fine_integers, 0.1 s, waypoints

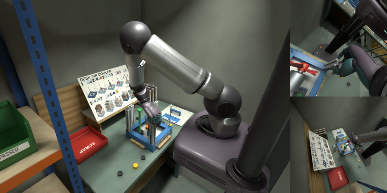R 377 -60 213, 5 -5 -100, -100 3 -5, 22, tips 15 21 124, 15 73 125, 6 43 74, -10 41 65, -21 39 59. Base. Camera -20 521 735, 55 -70 -46, -78 -63 1
37701,-6046,21259,21781,-22566,1151,2200,1535,2103,12441,1520,7284,12547,643,4322,7389,-984,4099,6483,-2108,3857,5876,0,0,0

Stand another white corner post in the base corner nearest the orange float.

37687,-6002,22112,21739,-22507,1125,2158,1510,2078,12468,1512,7275,12539,641,4332,7411,-983,3996,6553,-2077,3882,5952,-4,-30,-2
